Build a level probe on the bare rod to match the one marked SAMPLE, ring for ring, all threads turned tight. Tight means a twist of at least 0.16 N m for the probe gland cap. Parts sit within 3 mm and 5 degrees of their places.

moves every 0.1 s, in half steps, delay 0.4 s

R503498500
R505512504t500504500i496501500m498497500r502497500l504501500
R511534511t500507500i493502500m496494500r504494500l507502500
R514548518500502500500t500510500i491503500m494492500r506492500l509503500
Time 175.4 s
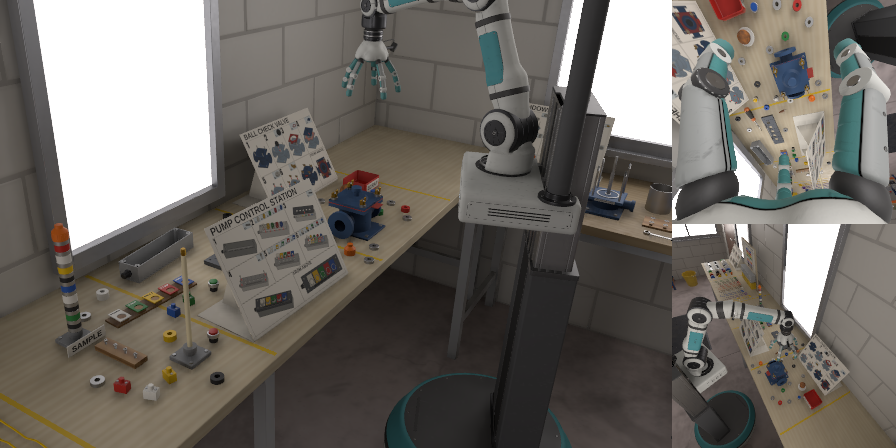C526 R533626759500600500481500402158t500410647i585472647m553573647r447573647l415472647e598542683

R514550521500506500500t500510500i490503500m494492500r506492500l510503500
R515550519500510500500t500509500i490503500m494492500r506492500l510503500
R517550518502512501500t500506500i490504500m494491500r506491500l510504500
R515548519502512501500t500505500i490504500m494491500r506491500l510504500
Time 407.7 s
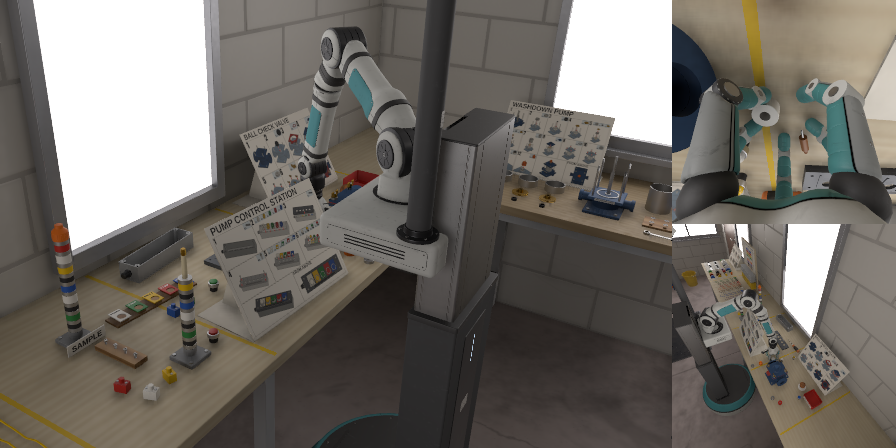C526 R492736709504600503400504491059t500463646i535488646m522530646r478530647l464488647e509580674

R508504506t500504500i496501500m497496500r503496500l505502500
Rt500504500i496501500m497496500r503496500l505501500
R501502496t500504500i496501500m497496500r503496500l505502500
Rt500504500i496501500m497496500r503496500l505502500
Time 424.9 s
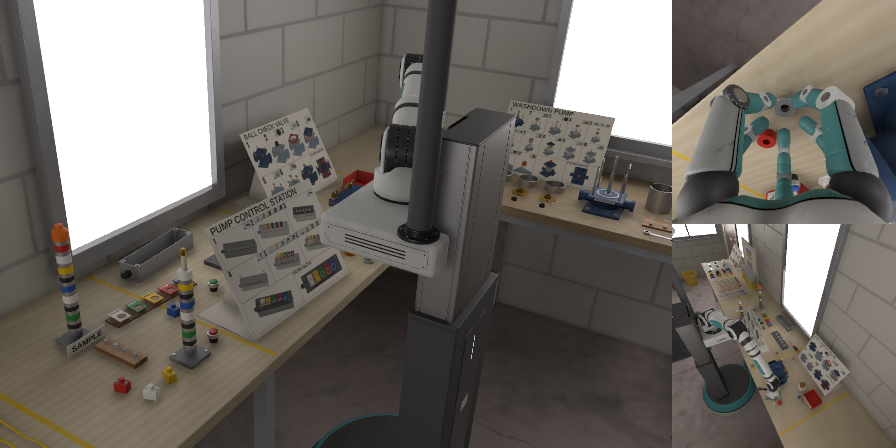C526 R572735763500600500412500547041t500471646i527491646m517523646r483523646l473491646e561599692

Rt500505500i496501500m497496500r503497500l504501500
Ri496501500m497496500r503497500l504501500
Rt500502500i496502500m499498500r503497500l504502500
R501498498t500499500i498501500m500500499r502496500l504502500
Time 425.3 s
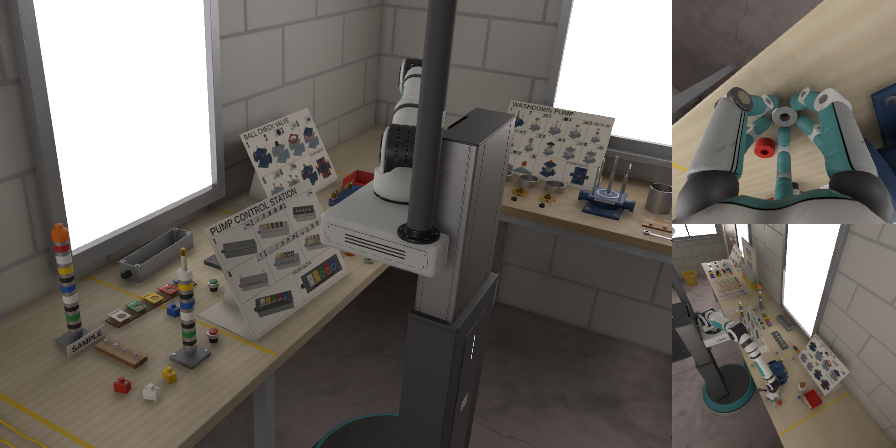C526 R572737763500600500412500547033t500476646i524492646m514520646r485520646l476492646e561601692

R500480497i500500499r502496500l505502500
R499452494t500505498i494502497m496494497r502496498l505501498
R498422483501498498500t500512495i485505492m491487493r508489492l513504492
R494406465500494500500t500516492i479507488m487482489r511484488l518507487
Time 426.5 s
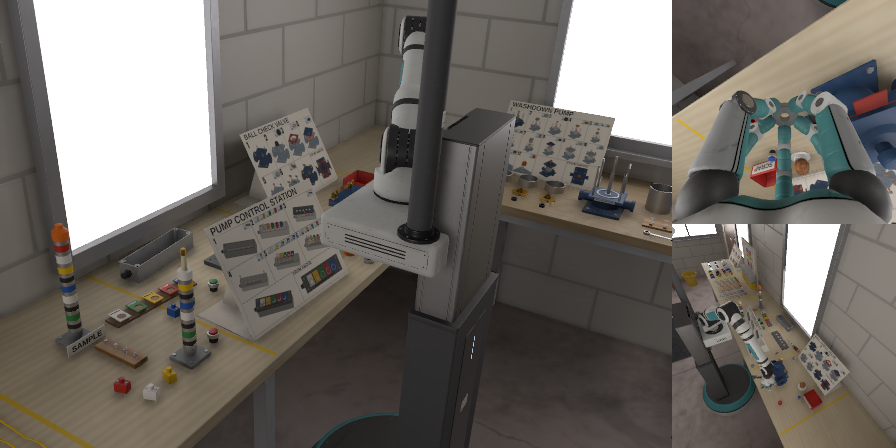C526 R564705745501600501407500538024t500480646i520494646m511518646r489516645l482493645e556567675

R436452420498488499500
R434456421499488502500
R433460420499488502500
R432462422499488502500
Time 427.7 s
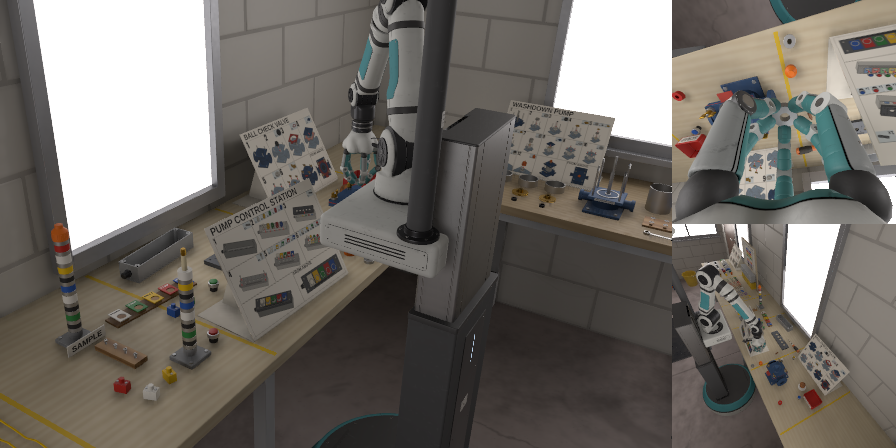C526 R521677694501600501401501511024t500480646i520494646m512518646r489516645l482494645e541539629

R430472420499488502500
R428472419499488502500
R428474419497488500500
R430476418497488500500
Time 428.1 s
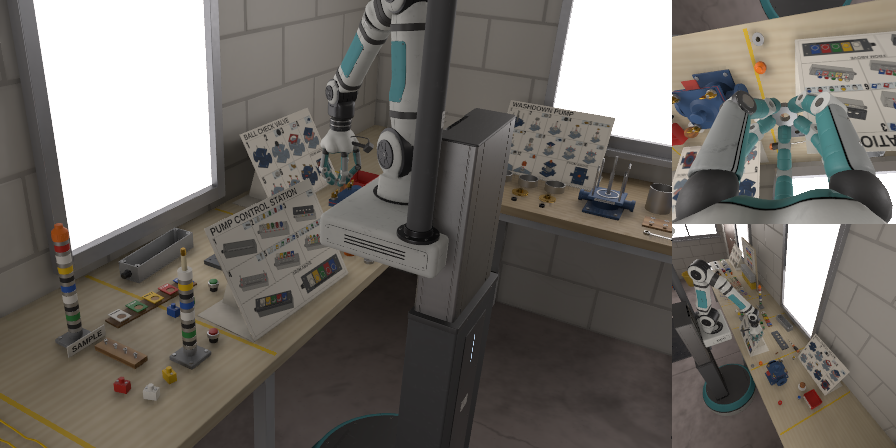C526 R506671676501600501400501502024t500480646i520494646m512517646r489516646l482494645e543536615

R430476418499488502500
R433478417499488502500i476507486m488478486r510483489l516509490
R432480414499488502500
R433484413497488500500
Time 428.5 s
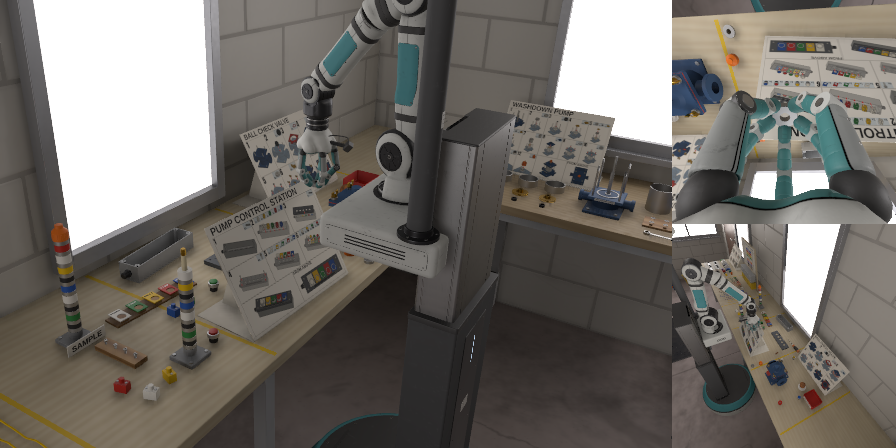C526 R491666658501600501400501492024t500480646i520494646m512517646r489516646l482494645e548536608

R435488411496488502500
R436492410496488502500
R440492408499488502500
R440492408499488502500
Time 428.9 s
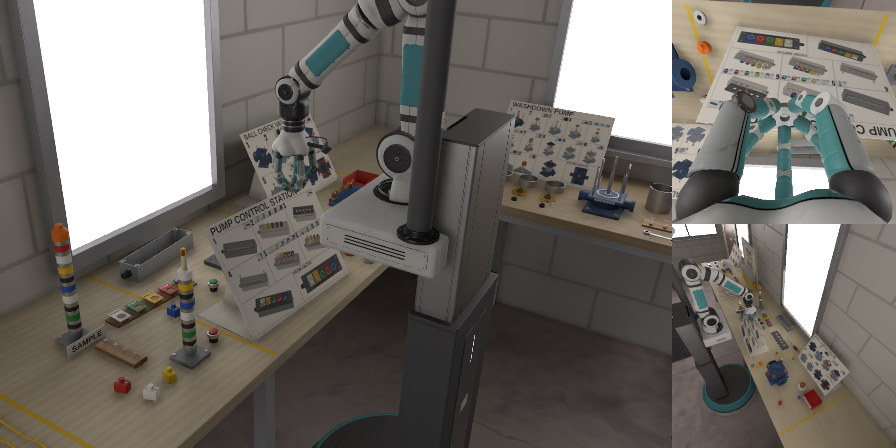C526 R476662639501600501401501483024t500480646i520494646m512517646r489516646l482494646e549536607

R440492408497486500500
R437492408497488500500
R437492408499488502500
R440490408499488502500
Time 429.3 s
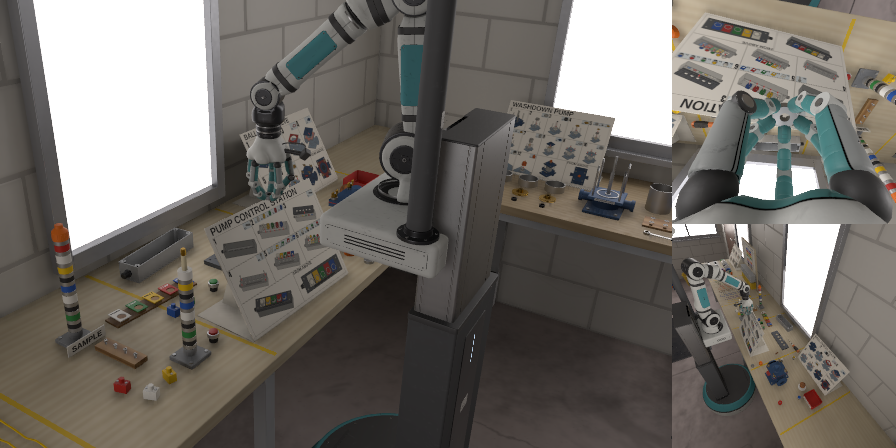C526 R463660619501600501403501474024t500480646i520494646m512517646r489516646l482494646e543536608

R440490408497488500500
R438492407497488500500
R440492408499488502500
R440490408499488502500
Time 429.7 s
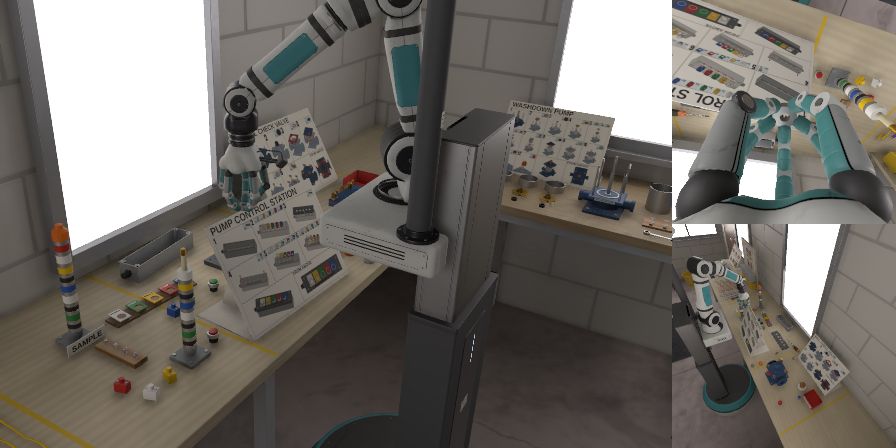C526 R450659599501600501406501465024t500480646i520494646m512517646r489516646l482494646e532537606

R441490409497488500500t500516491i476507485m488478485r509484490l516508491
R445490411497488500500
R455492424
R466494443
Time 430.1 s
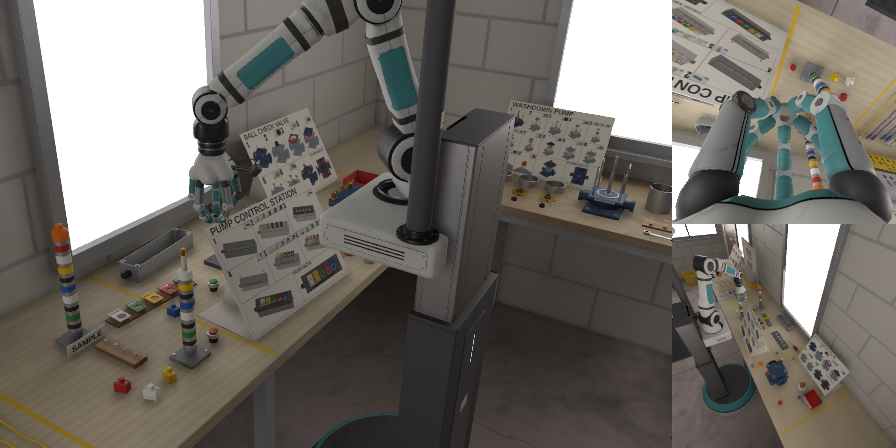C526 R437657578501600501410501457024t500480646i520494646m512517646r489516646l482494646e520541600

R482496471
R496496492
hold
hold
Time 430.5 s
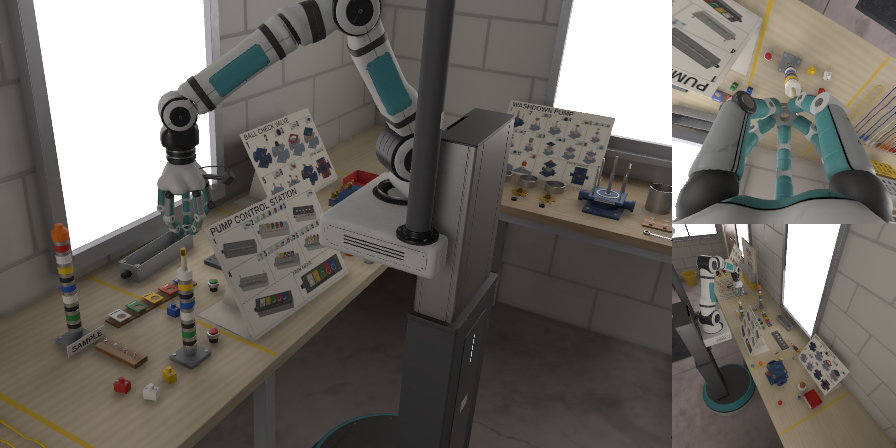C526 R426656562501600501412501452024t500480646i520494646m511517646r489516646l482494646e510546593

hold
hold
R505498504
R506498505
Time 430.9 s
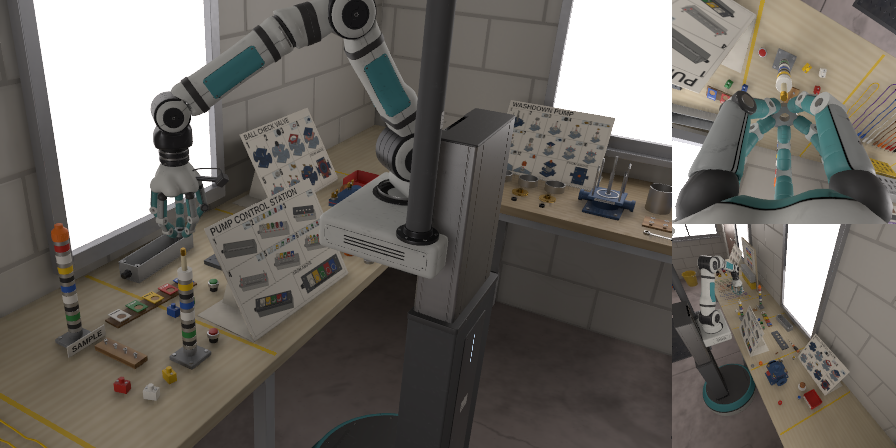C526 R425656560501600500412501452024t500480646i520494646m511517646r489516646l482494646e509546593

hold
hold
hold
R503514500t499516491m488477484l515509491
R504528498500500503500
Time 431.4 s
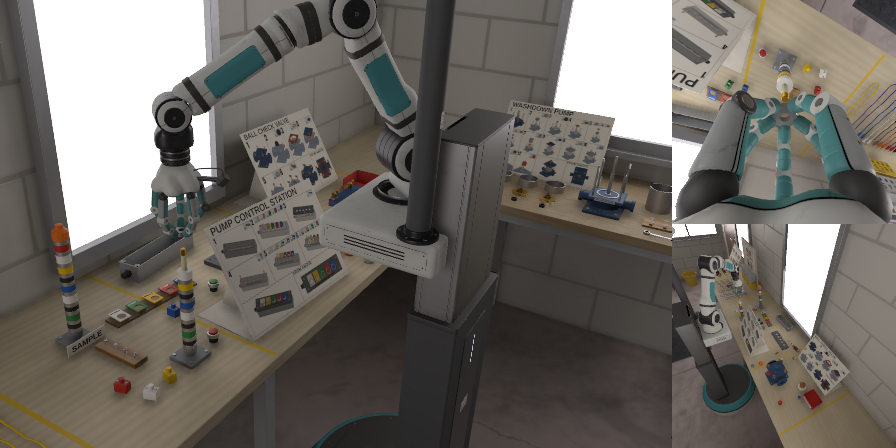C526 R425656561501600500412501452024t500480646i520494646m511517646r489516646l482494646e510546593

R504534498
R504530501
R503524502
R502518501
R502512501
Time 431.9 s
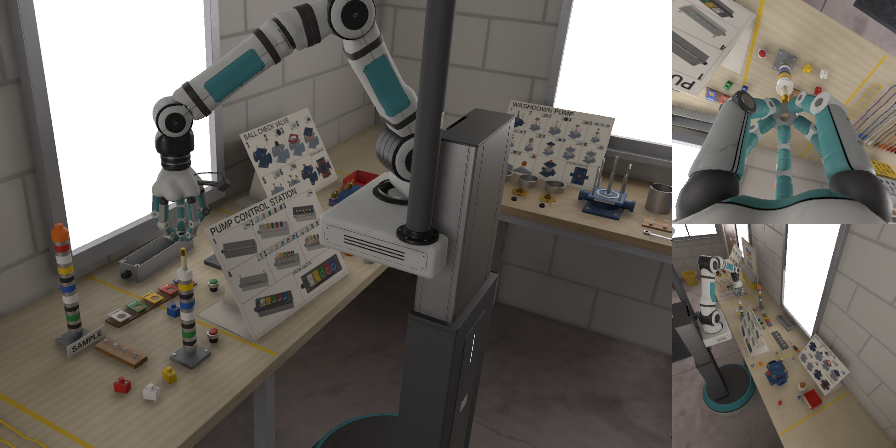C526 R425660560500600500412500452024t500480646i520494646m511517646r489516646l482494646e508547592

R503510502
R502506501
hold
hold
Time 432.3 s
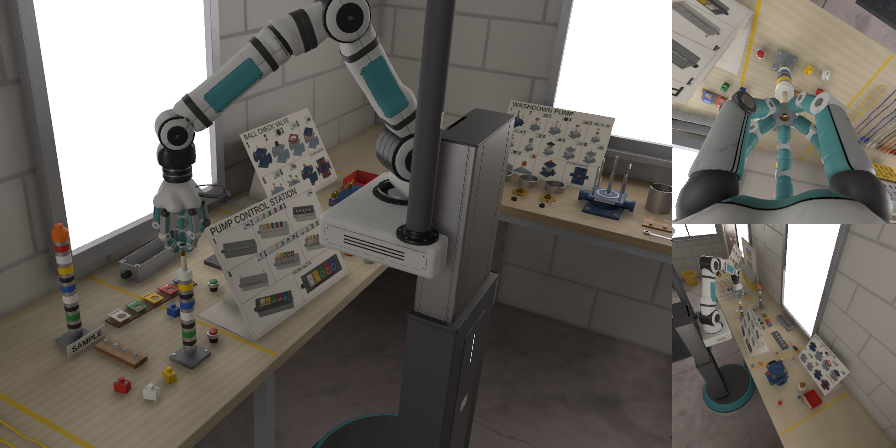C526 R426666560500600500412500452024t500480646i520494646m511517646r489516646l482494646e506548592

R502520501
R502542501
R502546501
R502536501t499512493i482506489m491482489r507488493l512506494
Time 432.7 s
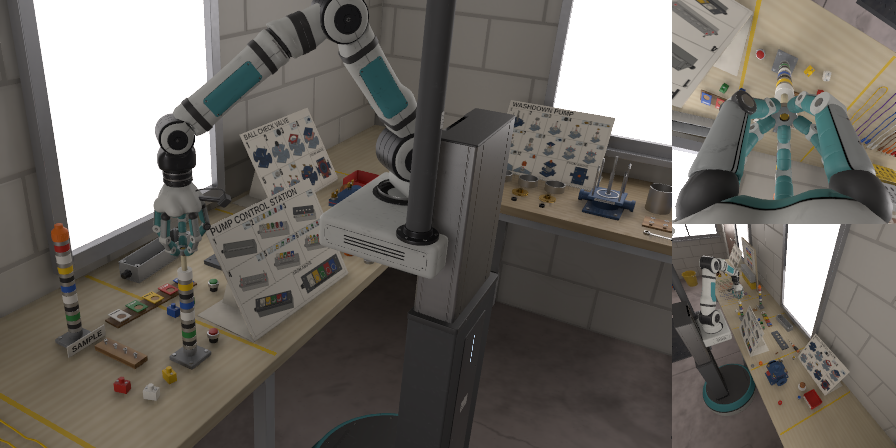C526 R426667560500600500412500452024t500480646i520494646m511517646r489516646l482494646e506548591

R502522501t500504498i493502497m497494497r502496498l504502498
R502512501t500499500i501500500m500501500r500501500l499500500
Rr500501500
Rm501500500r500501500
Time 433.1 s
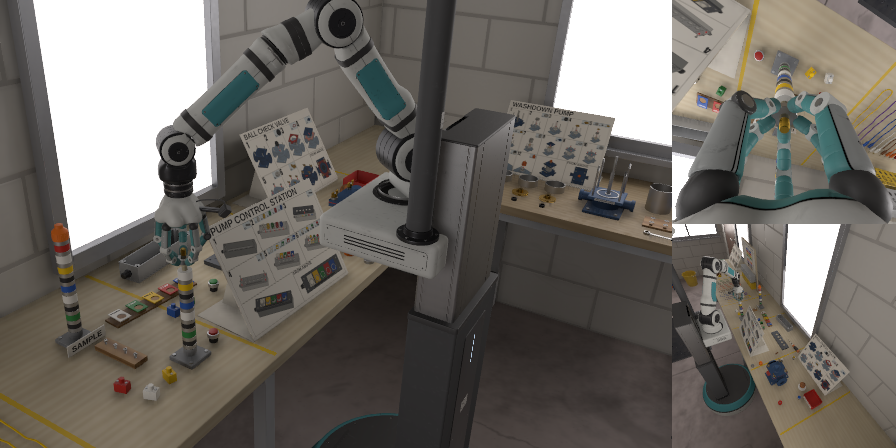C526 R426675560500600500412500452024t500479646i520493646m511517646r489516646l481494646e502551590

Rt500499500i500500499m501500500r499501500l499500500
Rt500497499i502499499m502502499r498502499l497500499
Rt500494500i505498500m504505500r496505500l493498500
Ri506498500
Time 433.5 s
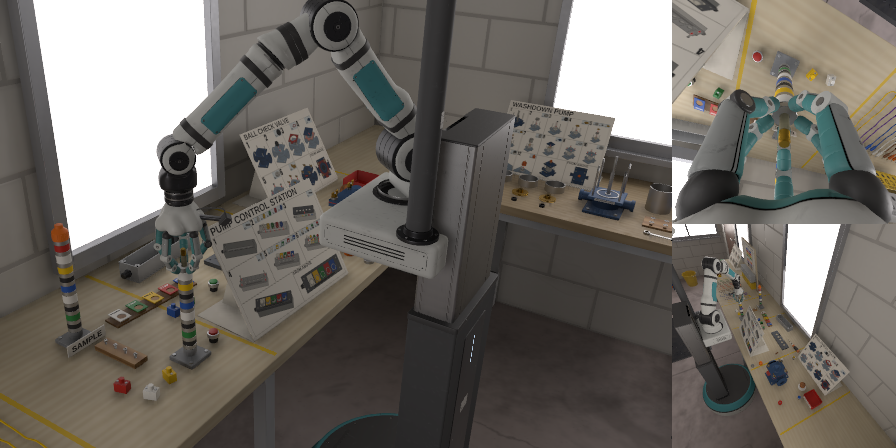C526 R425678560500600500412500452028t500477647i522493647m512519646r488517646l480493647e501552589

R503492502i504499501m503502501
R503464502i501500500
R503430502
R510408510500504500500
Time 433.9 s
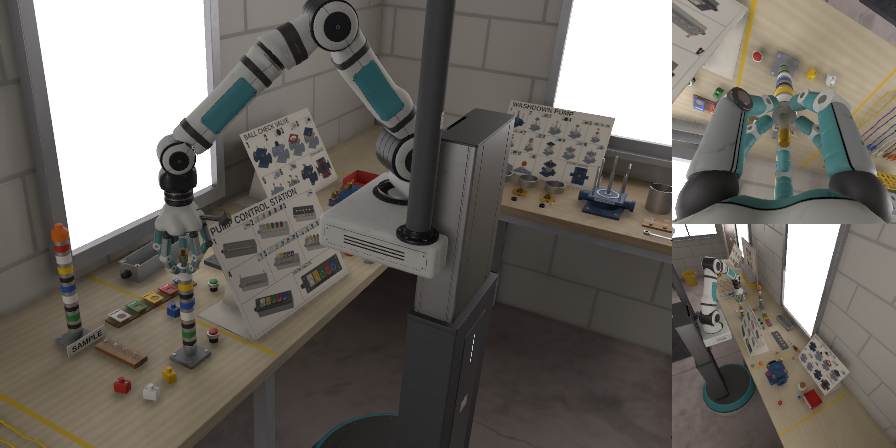C526 R425678560500600500412500452036t500473646i525492646m515522646r486520646l476492646e501552589

R520404523500506500500
R536428551500508500500
R549458568500510500500
R536484551
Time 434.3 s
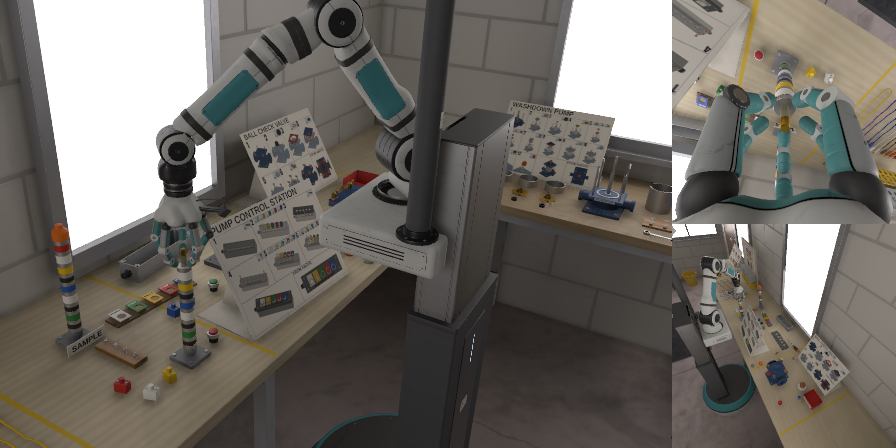C526 R425668561499600500412499453040t500471647i527491646m517523647r484522646l473491647e507547592

hold
R502500501501500498500
hold
R507496508
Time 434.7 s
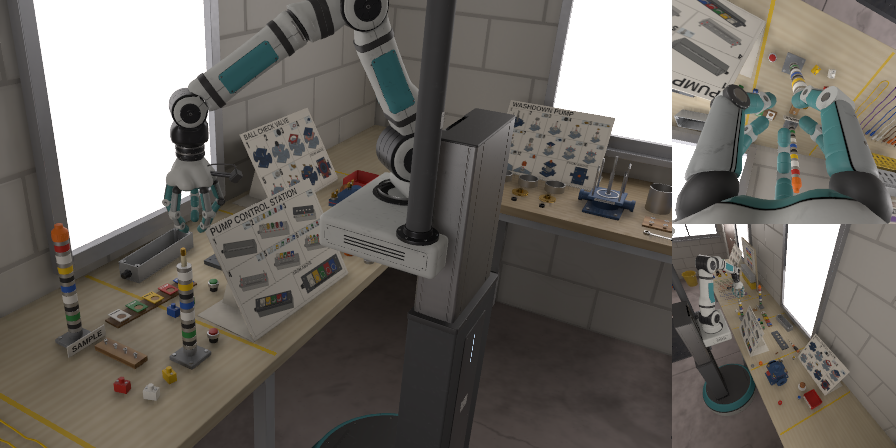C526 R433655572499600500409499458040t500471647i527491646m517523647r484523646l473491647e519541599

R528490539500504500500
R552486573500510497500
R564484590500512497500
R566486591500510500500
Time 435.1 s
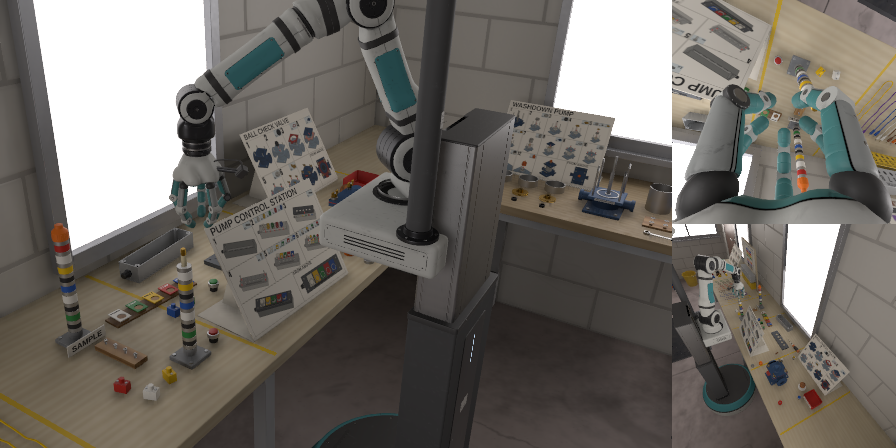C526 R434655572500600500409500458040t500471647i527491646m517523647r484523646l473491647e519541599

R563488589502510501500
R563490589501510498500
R563494592501510498500
R565496593501510498500
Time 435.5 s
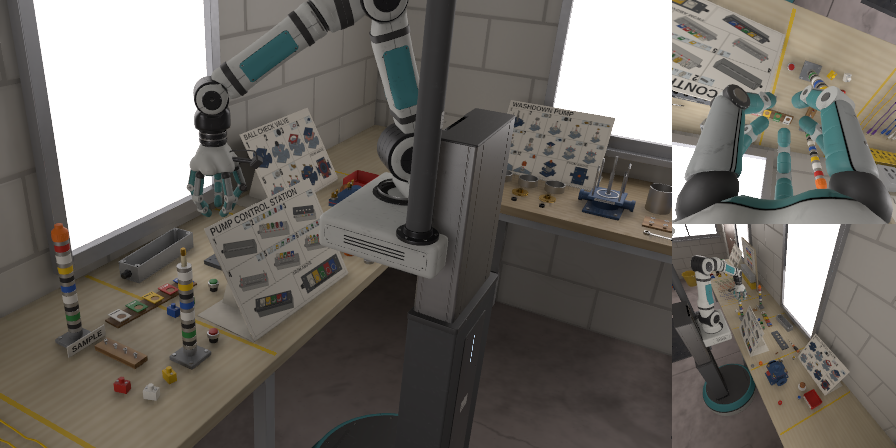C526 R444652588501600500406500465040t500471647i527491646m517523647r484523646l473491647e532537605

R565498593501510498500
R563500592503512500500
R563504592503512500500
R563508592501510498500
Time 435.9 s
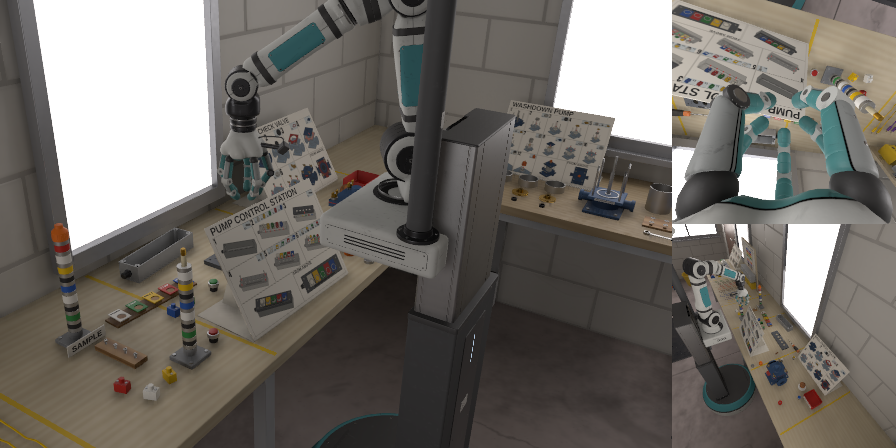C526 R458651608500600500404500472040t500471647i527491646m517523647r484523646l473491647e547536608

R562516593501510498500
R560522592503510500500
R559526591503510500500
R559530591501510498500
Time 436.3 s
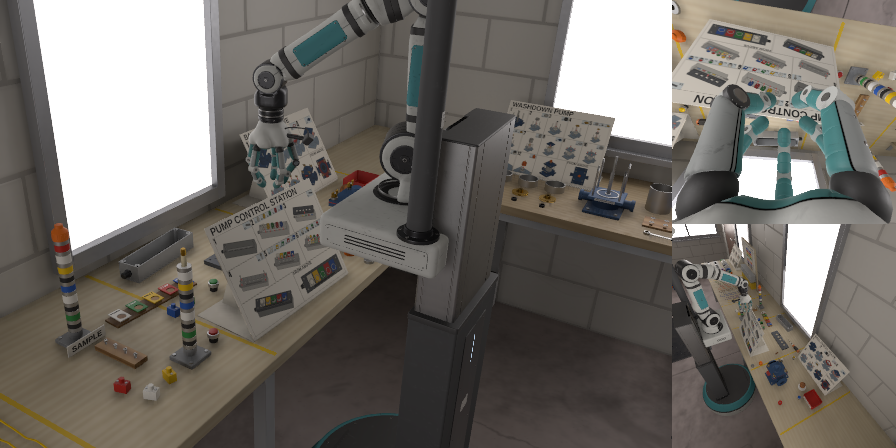C526 R471651627500600500402500480040t500471647i527491646m517523647r484523646l473491647e556536605

R559530591501512498500
R559530591501512498500
R557530593503510500500
R559528594503510500500
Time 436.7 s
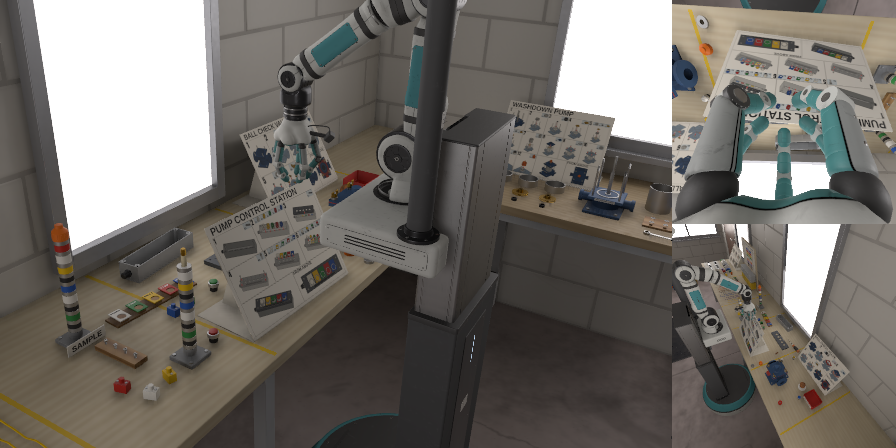C526 R484656646500600500401500487040t500471647i527491646m517523647r484523646l473491647e555536603

R559526594501510498500
R557526593501510498500
R557528593503510500500
R557528593503510500500
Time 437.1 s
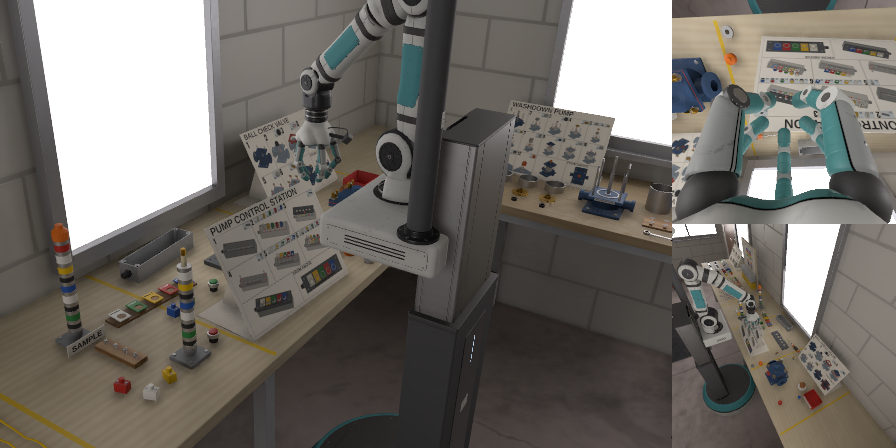C526 R497663666500600499400500496040t500471647i527491646m517523647r484523646l473491647e547536608

R558526595501510498500
R558524595501512498500
R556524594503512500500
R557526593503510500500
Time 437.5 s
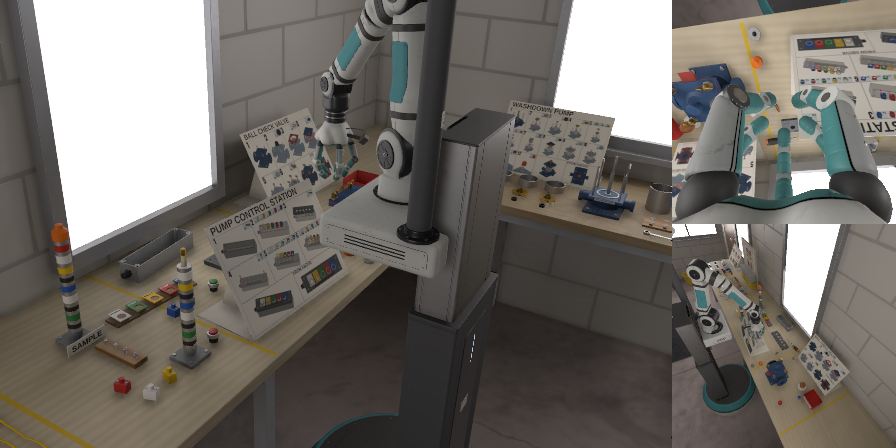C526 R509669685500600499400500503040t500471647i527491646m517523647r484523646l473491647e542537621

R557526593501510498500
R556526594501510498500
R555528593501510498500
R556530591501510498500
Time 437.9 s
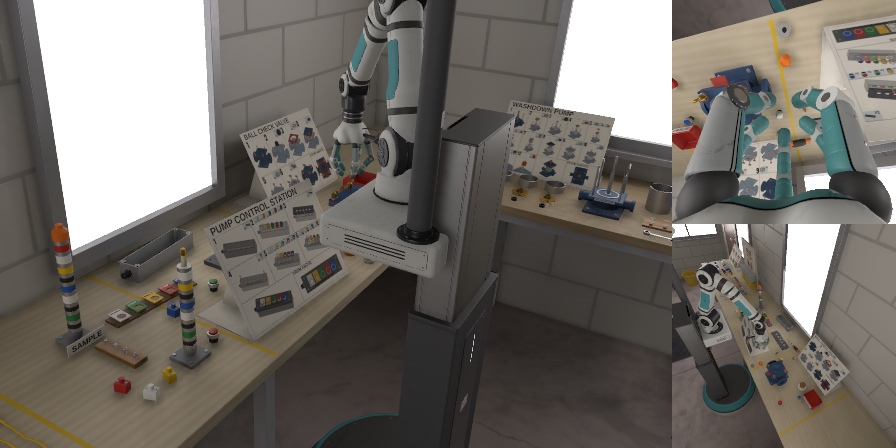C526 R521674705500600499401500512040t500471647i527491646m517523647r484523646l473491647e541541637

R555534589503510500500
R555536589503512500500
R554540587503512500500
R552542583501510498500
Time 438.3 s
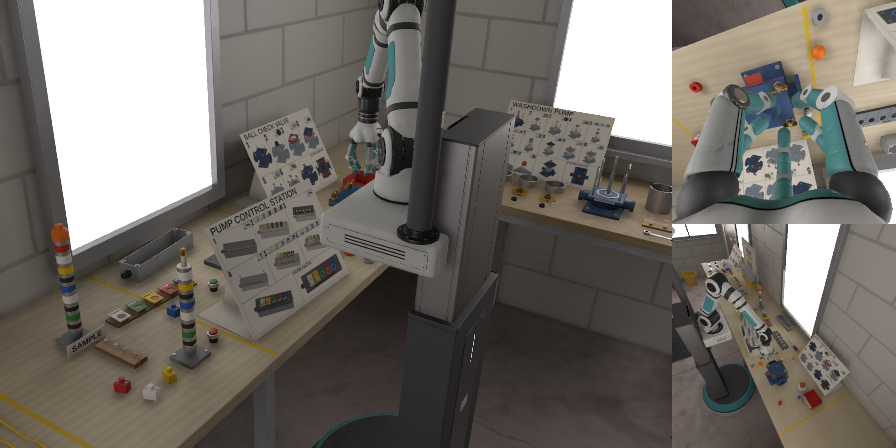C526 R533680725500600499402500519040t500471647i527491646m517523647r484523646l473491647e543549654

R550546582501510498500
R550548582503510500500
R550552579503510500500
R547556577503510500500
